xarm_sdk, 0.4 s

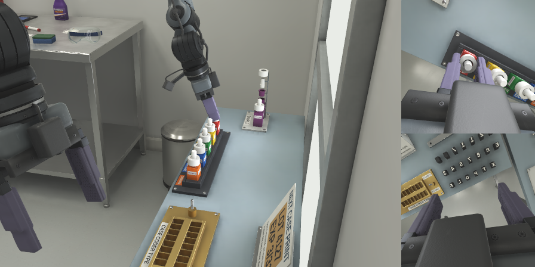R 380 -274 271, 34 0 -94, 0 -100 0, 94. L 216 429 83, 30 19 -94, 54 -84 0, 27. Base. Camera 713 -544 586, -43 78 -46, 87 49 1
right.set_servo_cartesian([379.5, -274.1, 271.0, 179.8, -20.0, 0.0])
right.set_gripper_position(850)
left.set_servo_cartesian([215.9, 429.1, 83.0, 179.8, -20.4, 32.7])
left.set_gripper_position(243)
base.move(0.0, 0.0, 0.0)

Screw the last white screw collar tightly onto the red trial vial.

right.set_servo_cartesian([379.5, -274.3, 271.4, 179.7, -20.0, 0.0])
left.set_servo_cartesian([216.0, 430.9, 80.9, 179.9, -20.3, -17.9])
left.set_gripper_position(137)
base.move(0.0, -0.1, 0.0)
